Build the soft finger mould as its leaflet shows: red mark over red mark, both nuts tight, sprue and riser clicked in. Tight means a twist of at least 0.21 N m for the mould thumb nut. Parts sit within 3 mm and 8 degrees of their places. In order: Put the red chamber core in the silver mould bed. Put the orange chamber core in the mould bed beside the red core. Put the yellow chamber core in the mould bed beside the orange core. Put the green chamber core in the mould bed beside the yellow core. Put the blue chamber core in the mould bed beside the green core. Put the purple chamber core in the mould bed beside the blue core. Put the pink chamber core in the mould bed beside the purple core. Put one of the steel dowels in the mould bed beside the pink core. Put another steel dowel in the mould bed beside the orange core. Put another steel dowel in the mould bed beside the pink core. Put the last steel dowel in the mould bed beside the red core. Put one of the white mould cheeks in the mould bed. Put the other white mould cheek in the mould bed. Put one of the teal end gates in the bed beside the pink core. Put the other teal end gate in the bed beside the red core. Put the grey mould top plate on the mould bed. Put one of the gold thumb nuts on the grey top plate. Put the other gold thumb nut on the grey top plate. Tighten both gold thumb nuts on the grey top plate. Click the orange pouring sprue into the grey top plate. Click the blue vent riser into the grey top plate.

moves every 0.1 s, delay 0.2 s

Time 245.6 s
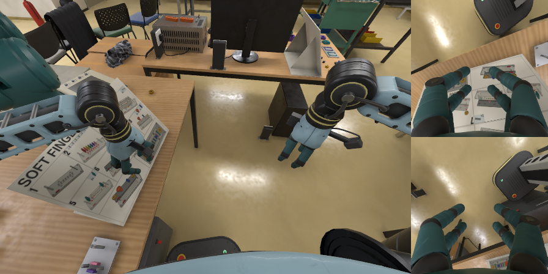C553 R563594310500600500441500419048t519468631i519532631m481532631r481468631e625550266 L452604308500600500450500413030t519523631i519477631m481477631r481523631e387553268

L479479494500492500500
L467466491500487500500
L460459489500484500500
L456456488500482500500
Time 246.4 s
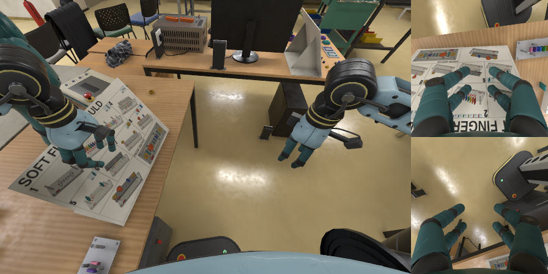C553 R564594310500600500441500419048t519468631i519532631m481532631r481468631e625550266 L432584303500600501476501403030t519523631i519477631m481477631r481523631e379548252

L445487486499478501500
L444491486499477501500
L444495486500477501500
L443499485500477501500
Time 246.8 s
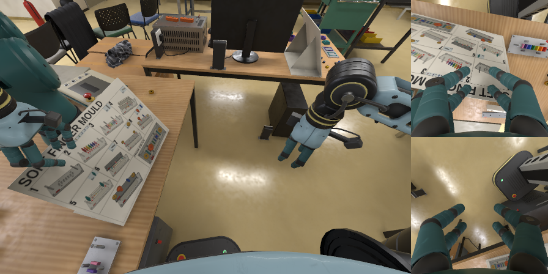C553 R564594310500600500441500419048t519468631i519532631m481532631r481468631e626550266 L413578299501600500503500400030t519523631i519477631m481477631r481523631e375547238

L443502485500477501500m500499500
L443505485500477501500
L444507486500478501500
L444510486500478501500
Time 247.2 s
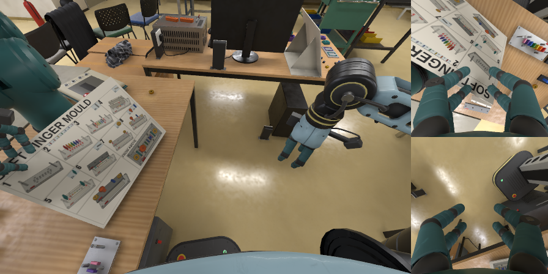C553 R563594310500600500441500419048t519468631i519532631m481532631r481468631e625550266 L393577294501600500531500405030t519523631i519477631m481478631r481523631e375547225

L445513486499477501500e502503483
L445515486500477501500e501504485
L445517486500477501500
L444521486500478501500
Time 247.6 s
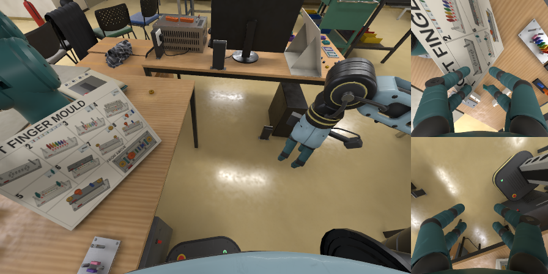C553 R563594310500600500441500419048t519468631i519532631m481532631r481468631e625550266 L373581289501600500557499418030t519523631i519477631m481478631r481523631e376547217

L444525486500478501500
L445529486500477501500
L447532486500478501500
L451536487500480502500
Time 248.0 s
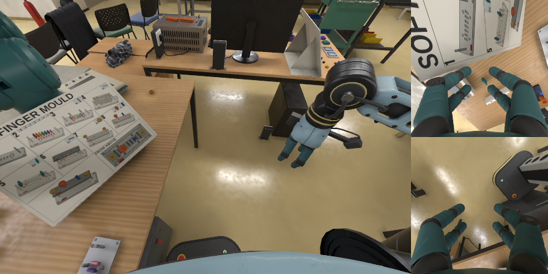C553 R563594310500600500441500419048t519468631i519532631m481532631r481468631e625550266 L352589284501600500577499436029t519523631i519478631m481477631r481523631e376548214

L455542489500482502500
L459547490500483502500
L461550491501484502500
L463551491501485502500
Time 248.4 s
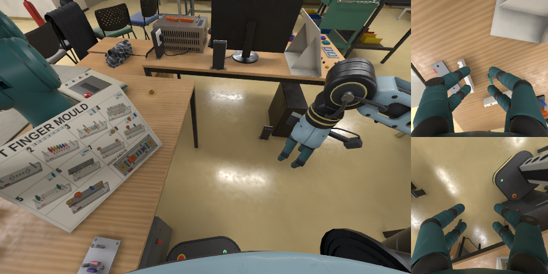C553 R564594310500600500441500419048t519468631i519532631m481532631r481468631e626550266 L335603280502600499591498458030t519523631i519477631m481477631r481523631e376549215

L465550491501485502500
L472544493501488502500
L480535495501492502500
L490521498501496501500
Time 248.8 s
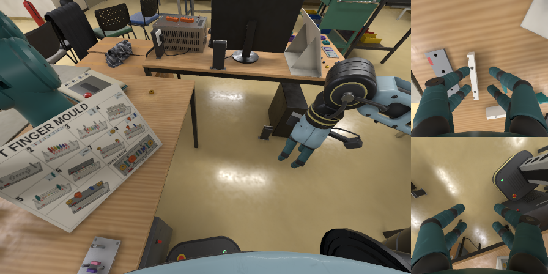C553 R564594310500600500441500419048t519468631i519532631m481532631r481468631e626550266 L321622276501600499597499476030t519523631i519477631m481477631r481523631e375551223

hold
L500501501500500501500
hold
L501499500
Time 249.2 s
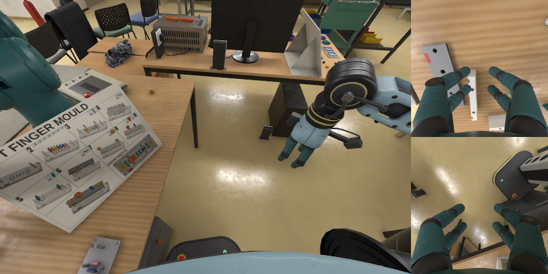C553 R564594310500600500441500419048t519468631i519532631m481532631r481468631e626550266 L317629275501600500598499482030t519523631i519477631m481477631r481523631e375554229

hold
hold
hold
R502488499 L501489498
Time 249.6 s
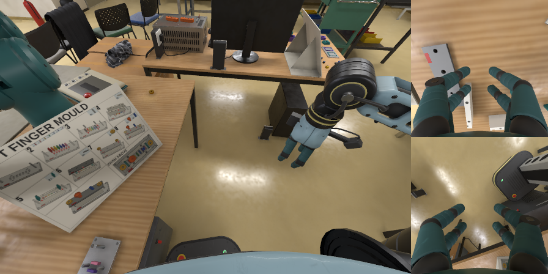C553 R564594310500600500441500419048t519468631i519532631m481532631r481468631e626550266 L317629275500600500598500481030t519523631i519477631m481477631r481523631e375554230

R502477499 L499477495
R503468499 L494465484500499500500
R503469499 L488459472
R503479499 L484455464500498500500
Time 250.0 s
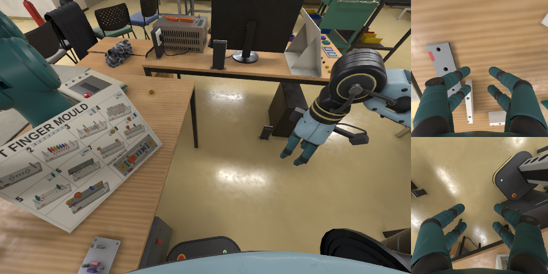C553 R564589310500600500441500419048t519468631i519532631m481532631r481468631e626550267 L317624274500600500598500481030t519523631i519477631m481477631r481523631e375553228

R502490499 L482454460
L482453459500498500500
L482454460
L484459463
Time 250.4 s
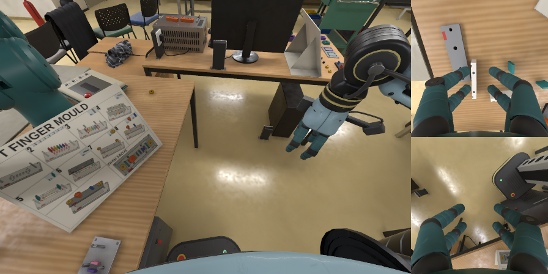C553 R564582310500600500441500419048t519468631i519532631m481532631r481468631e625549268 L311608262500600500599500483030t519523631i519477631m481477631r481523631e375550222

L487467470500499500500
L493479481
L497490491
hold
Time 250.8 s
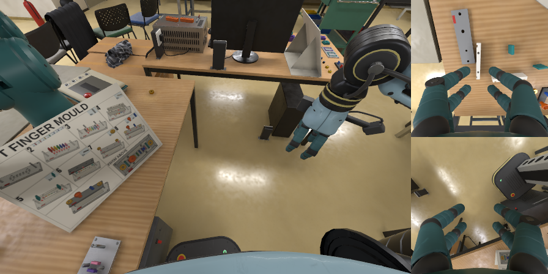C553 R564582310500600500441500419048t519468631i519532631m481532631r481468631e625549268 L305595250500600501599500484030t519523631i519477631m481477631r481523631e375548221

hold
hold
hold
hold
L502499499
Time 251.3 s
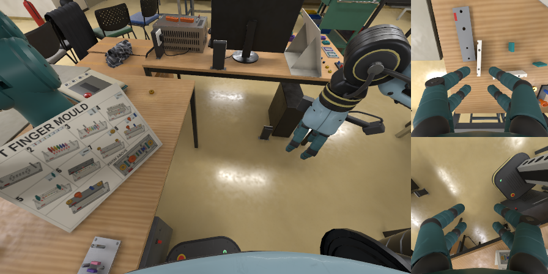C553 R564582310500600500441500419048t519468631i519532631m481532631r481468631e625549268 L305593249500600500599500485030t519523631i519477631m481477631r481523631e375548221

R502500499 L503499499
hold
R502500499
hold
hold
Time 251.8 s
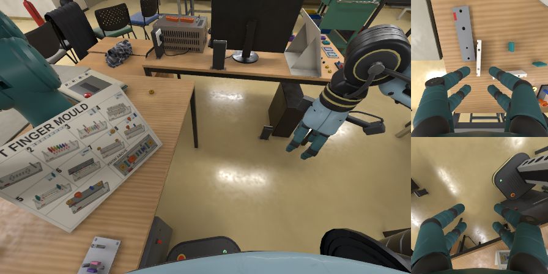C553 R565582310500600500441500419048t519468631i519532631m481532631r481468631e625549268 L305593249500600500599500485030t519523631i519477631m481477631r481523631e375548220

R501502500 L501501500
R501509499e500509500 L501508500e500509501
R501518499e500518500 L501517499e500518500
R502526499e500525500 L501525499e500525500
R501528499e500526499 L501527499e500526499
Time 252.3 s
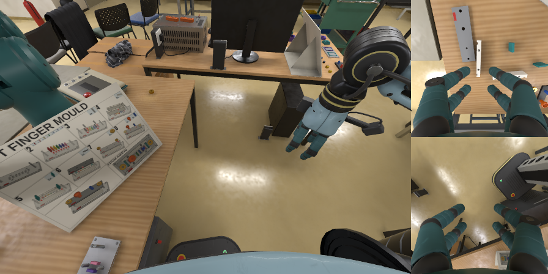C553 R565583310500600500441500419048t519468631i519532631m481532631r481468631e625548268 L305594249500600500599500485030t519523631i519477631m481477631r481523631e375547221

R501526499e500525499 L501525499e500525499
R501519499e500523501 L502519499e500523500
R502510499 Le500515501
hold
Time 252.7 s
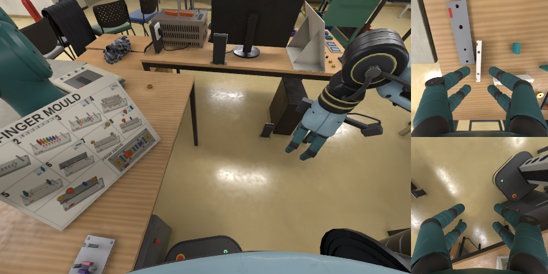C553 R565583310500600500441500419048t519468631i519532631m481532631r481468631e625548268 L305594249500600500599500485030t519523631i519477631m481477631r481523631e375547220

L501499499
hold
hold
hold
L501511502
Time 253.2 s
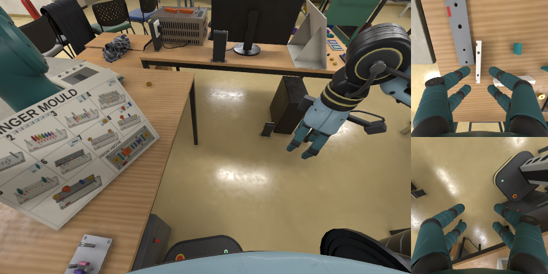C553 R565582310500600500441500419048t519468631i519532631m481532631r481468631e625549268 L305593249500600500599500485030t519523631i519477631m481477631r481523631e375548220

L501525504
L500540507499501500500
L500548508500502500500
L500545507
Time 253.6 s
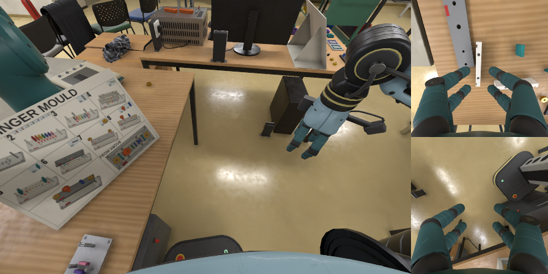C553 R565582310500600500441500419048t519468631i519532631m481532631r481468631e625549268 L305599250500600500599500484030t519523631i519477631m481477631r481523631e375548221

L501536505
R501500499 L501520502
L501508500
hold
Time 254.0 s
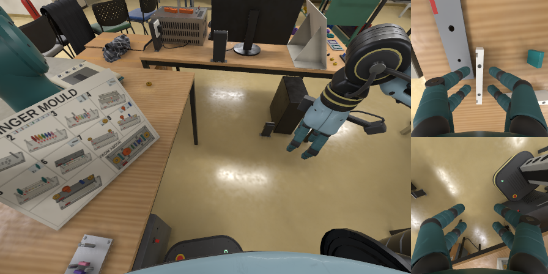C553 R565582310500600500441500419048t519468631i519532631m481532631r481468631e625549268 L305614253500600500599500483030t519523631i519477631m481477631r481523631e375551224

hold
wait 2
L501506500
L501512500500501500500
L501515500
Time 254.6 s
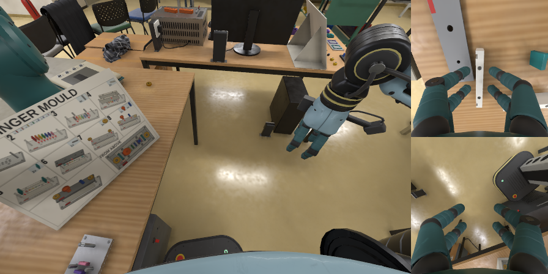C553 R565582310500600500441500419048t519468631i519532631m481532631r481468631e625549268 L305616253500600500599500483030t519523631i519477631m481477631r481523631e375551224

L501513500t500495500i500505500m500505500r500495500
L501512500
L501510499t500495500i500505500m500505500r500495500
L501507499t500495500i500505500m500505500r500495500
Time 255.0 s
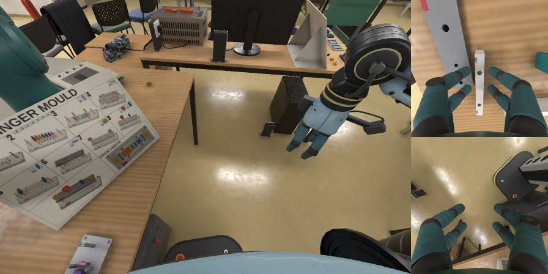C553 R565582310500600500441500419048t519468631i519532631m481532631r481468631e625549268 L305621253500600500598500482025t519521631i519479631m481479631r481521631e375552226

Lt500495500i500505500m500505500r500495500
L501500499t500495500i500505500m500505500r500495500
Lt500495500i500505500m500505500r500495500
Lt500496498i500506498m500505498r500495498
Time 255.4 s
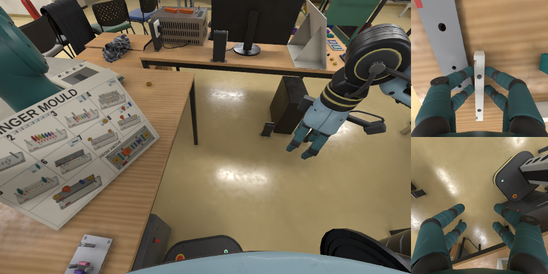C553 R565582310500600500441500419048t519468631i519532631m481532631r481468631e625549268 L305624253500600500598500482014t519515631i519484631m481484631r481515631e375553227

Lt500489495i500518492m500517492r500483492
Lt500482490i500528484m500528484r500473484
Lt500480489i500531481m500530482r500470482
Li500530482r500471483
Lt500481491
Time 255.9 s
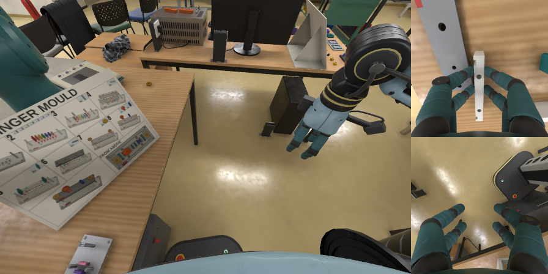C553 R565582310500600500441500419048t519468631i519532631m481532631r481468631e625549268 L305624253500600500598500482010t519512631i519486631m481487631r481513631e375553227

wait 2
R501498499e500497500 L501496499e500497500
R501491499e500490500 L501490499e500490500
R501482499e500482500 L501481499e500481500
R501475499e500475501 L501473499e500475500
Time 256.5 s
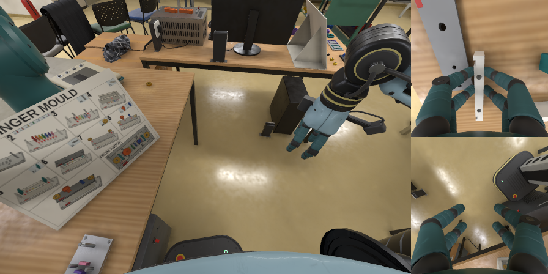C553 R565582310500600500441500419048t519468631i519532631m481532631r481468631e625549268 L305624253500600500598500482009t519512630i519486631m481487631r481513630e375553227

R501472499e500473501 L501470500e500473499
R501473499e500474501 L501472500e500474500
R501479499e500478500 L501478500e500478501
Re500486500 L501487499
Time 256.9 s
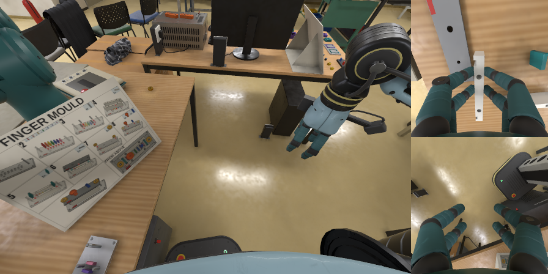C553 R565582310500600500441500419048t519468631i519532631m481532631r481468631e625550268 L305623253500600500598500482009t519512630i519486631m481487631r481513630e375554227

hold
hold
hold
R502511500501500500500 L502488501
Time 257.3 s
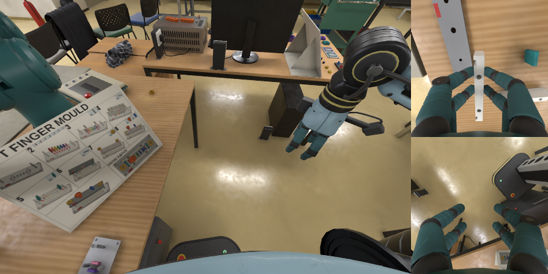C553 R565583310500600500441500419048t519468631i519532631m481532631r481468631e625549268 L305624253500600500598500482009t519512630i519486631m481487631r481513630e375553227

R502524500 L505476504
R502533499 L513466515500502500500
R502533498 L522460527500504501500
R501522499 L528458535500505501500
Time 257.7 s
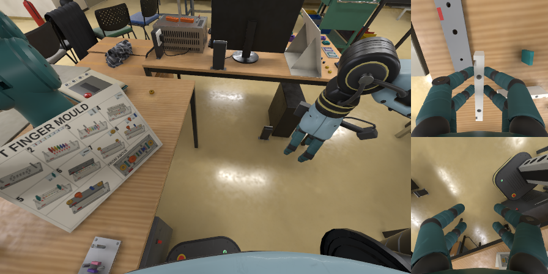C553 R565588310500600500441500419048t519468631i519532631m481532631r481468631e626549267 L306619254500600500598500482009t519512630i519486631m481487631r481513630e375552225

L530456539500505500500
R501502499 L531456540500505499500
L531456540500506499500
L532457540500506499500
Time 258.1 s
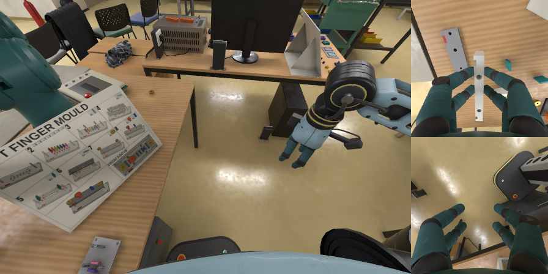C553 R565595310500600500441500419048t519468631i519532631m481532631r481468631e626550266 L315604267499600500597501476009t519512630i519486631m481487631r481513630e375549220

L533457539500506499500
L538460538500506500500
L544463535500507500500
L549467531500508500500
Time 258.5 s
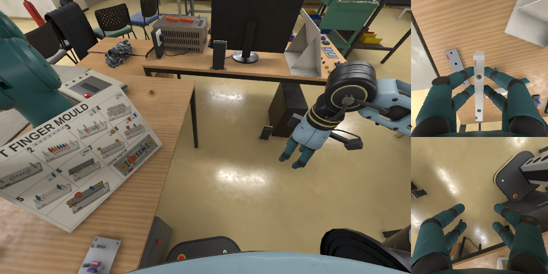C553 R565595310500600500441500419048t519468631i519532631m481532631r481468631e626550265 L326589281499600500595500469009t519512630i519486631m481487631r481513630e375548223

L553469528500508499500
L555471527500508499500
L556472526500508499500
Re500501500 L558474524500509499500e501495517
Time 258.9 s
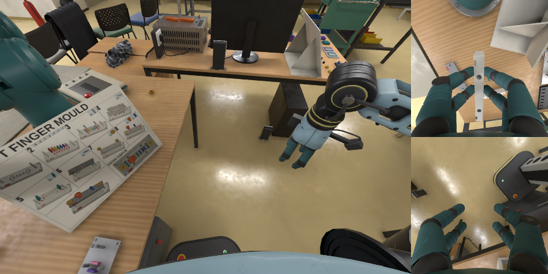C553 R565595310500600500441500419048t519468631i519532631m481532631r481468631e626550265 L343577292499600500592501461009t519512630i519486631m481487631r481513630e375548227

Re500502500 L560477522500509498500e501490516
L561479520500510499500
L562480518500510499500
L563482516500509499500e504485519
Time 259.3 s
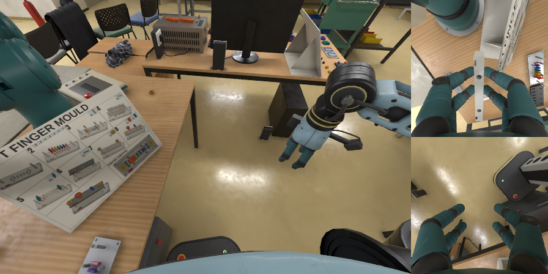C553 R565596310500600500441500419048t519468631i519532631m481532631r481468631e626551265 L363569301499600500587501451009t519512630i519486631m481487631r481513630e375547232

L563483516499509498500e505482519
Re500499502 L564485513499509498500e507482520
L565487511500510499500
L567489509500510499500
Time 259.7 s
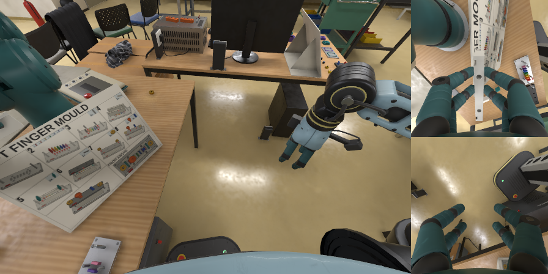C553 R565596310500600500441500419048t519468631i519532631m481532631r481468631e626551265 L385562307499600500581501441009t519512630i519486631m481487631r481513630e376542238

L567491508500510499500
L567494505499510499500
L567497503499510499500
L567500500499509498500e515486528
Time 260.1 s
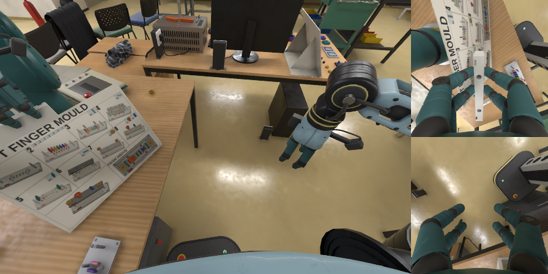C553 R565595310500600500441500419048t519468631i519532631m481532631r481468631e626550265 L408558311498600500574502432009t519512630i519486631m481487631r481513630e379536247

L568502498500509498500e517485527
L567504495500509498500t500482491i500531481m500530482
L566508491500509499500
L562515485500509499500
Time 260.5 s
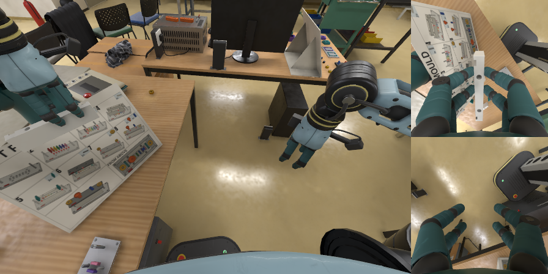C553 R565595310500600500441500419048t519468631i519532631m481532631r481468631e626550265 L432558312499600500565501424009t519512630i519486631m481487631r481513630e384531257

L559522478500508499500
L555527473499507498500
L553529471499507498500e518497521
L552531470499507498500e521496522
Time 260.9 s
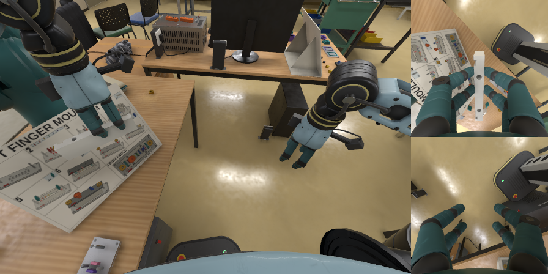C553 R565595310500600500441500419048t519468631i519532631m481532631r481468631e626550265 L453564306498600501557502418009t519512630i519487631m481487631r481513630e390527266

L551530471499506499500
L546527473499505499500
L538522478499505499500
L523514485
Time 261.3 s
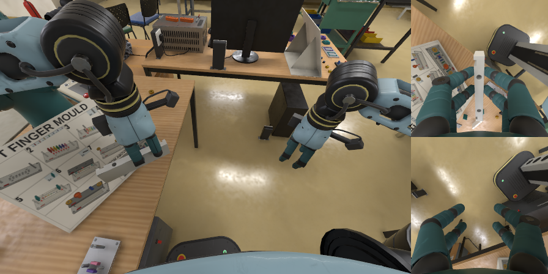C553 R565595310500600500441500419048t519468631i519532631m481532631r481468631e626550265 L472575297498600501551501414009t519512630i519487631m481487631r481513630e398526274

L510507492
L502502496
L500500498500500499500
L500499499500500499500
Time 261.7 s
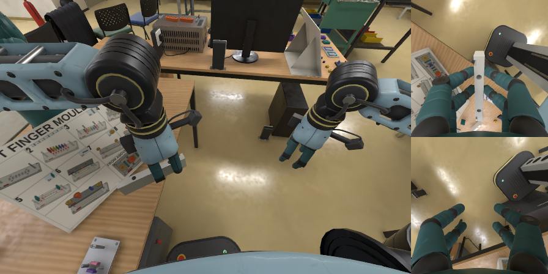C553 R565595310500600500441500419048t519468631i519532631m481532631r481468631e625550265 L480579292499600500548501412009t519512630i519487631m481487631r481513630e405526280

hold
hold
R498499499 L498500498
hold
L498500499
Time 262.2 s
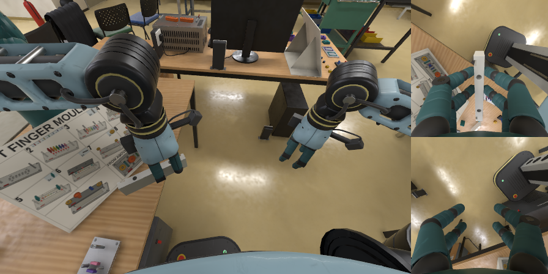C553 R565595310500600500441500419048t519468631i519532631m481532631r481468631e626550265 L480579292500600500548500412009t519512630i519487631m481487631r481513630e405526280

hold
hold
hold
hold
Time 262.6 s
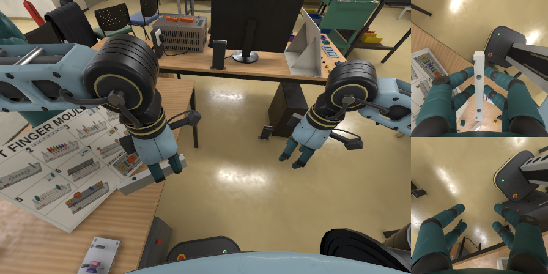C553 R564595310500600500441500419048t519468631i519532631m481532631r481468631e626550265 L480580292500600500548500412009t519512630i519487631m481487631r481513630e404526280

B499499509
B497498524
B494497541
B492496554
B491496563
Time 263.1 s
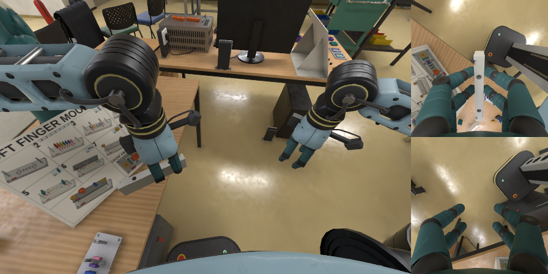C553 R564595310500600500441500419048t519468631i519532631m481532631r481468631e626550263 L479580292500600500548500412009t519512630i519487631m481487631r481513630e405526281

B491495567
Lt500483492 B491495566
B491495561
B492496551
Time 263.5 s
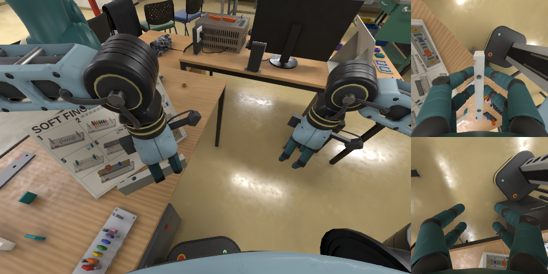C553 R564595310500600500441500419048t519468631i519532631m481532631r481468631e627550262 L480579292500600500548500412009t519512630i519487631m481487631r481513630e406526283

B495497537
B497499521
B499500511
B499501515
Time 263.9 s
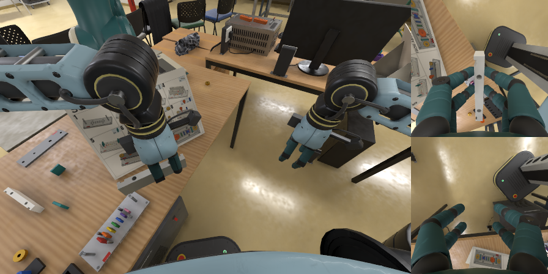C553 R564595310500600500441500419048t519468631i519532631m481532631r481468631e626550265 L480579292500600500548500412009t519512630i519487631m481487631r481513630e405526281

B499503530
B498504547
B497504559
B496505566
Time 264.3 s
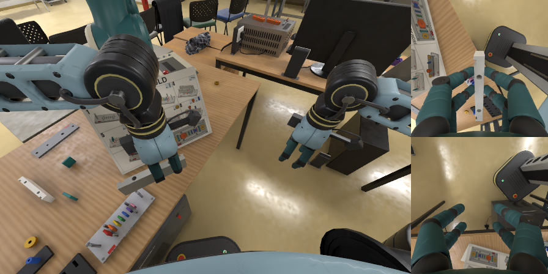C553 R564595310500600500441500419048t519468631i519532631m481532631r481468631e626550263 L479579292499600500548500412009t519512630i519487631m481487631r481513630e405526281

B496505568
B496505566
B497505559
B498504547
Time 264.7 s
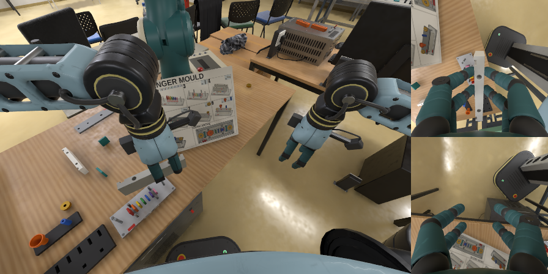C553 R564595310500600500441500419048t519468631i519532631m481532631r481468631e627550262 L480579292500600500548500412009t519512630i519487631m481487631r481513630e406526282

B498502532
B499501515
hold
hold
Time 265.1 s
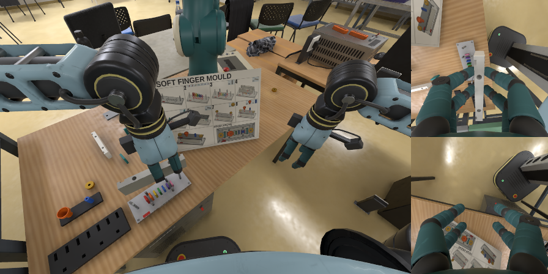C553 R565595310500600500441500419048t519468631i519532631m481532631r481468631e626550264 L480580292500600500548500412009t519512630i519487631m481487631r481513630e405526280

hold
hold
hold
L496513500500499500500
